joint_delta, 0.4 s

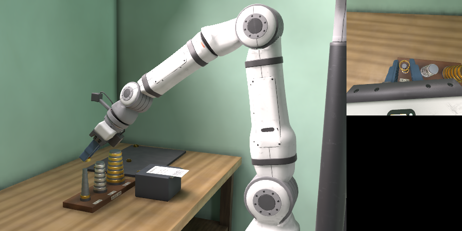R joints 2 2 124 27 16 145, 575 13 151, 64 11 -76, 17 -99 0, 24. Torso joints 359. Base. Camera -77 1003 465, 36 -92 -17, -93 -37 2

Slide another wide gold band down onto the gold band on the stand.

R497539526654445344492 B500500500
